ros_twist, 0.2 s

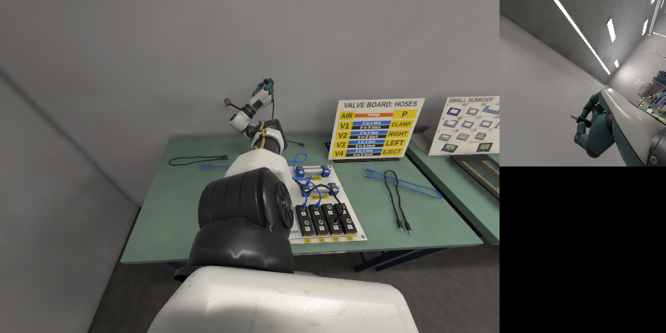R -12 -868 360, -27 -89 37, -72 44 53, 2, tips 18 34 107, 19 56 109, 7 45 63, -10 43 56, -22 42 51. Base. Head -85 49. Camera -4 -85 680, 6 -65 -76, -100 -9 0

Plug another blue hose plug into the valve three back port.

twist: {linear: {x: -0.111, y: -0.061, z: -0.147}, angular: {x: 0.56, y: -0.43, z: -0.08}}
gripper: {position: 0.000}
thumb: {thumb_x: -0.002, thumb_y: 0.010, thumb_z: -0.007}
index: {index_x: 0.003, index_y: -0.007, index_z: -0.007}
middle: {middle_x: 0.000, middle_y: 0.000, middle_z: 0.000}
ring: {ring_x: 0.000, ring_y: 0.000, ring_z: 0.000}
little: {little_x: 0.000, little_y: 0.000, little_z: 0.000}
cmd_vel: {linear: {x: 0.000, y: 0.000}, angular: {z: 0.00}}
head: {pan: 0.00, tilt: 0.00}
